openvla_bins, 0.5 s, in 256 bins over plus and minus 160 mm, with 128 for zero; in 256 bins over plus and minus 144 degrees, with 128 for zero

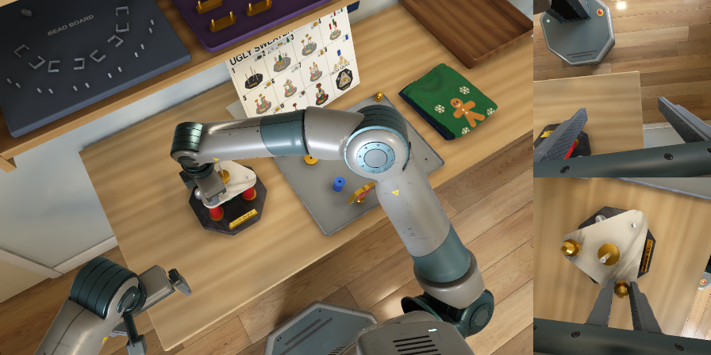R -142 45 967, 1 42 91, 56 75 -35, 27. L -225 265 776, 1 42 91, -84 50 -22, 128. Base. Camera 1054, -1 -42 -91

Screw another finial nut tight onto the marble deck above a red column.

129 128 128 128 134 142 0 128 128 128 128 128 128 255 128 128 128
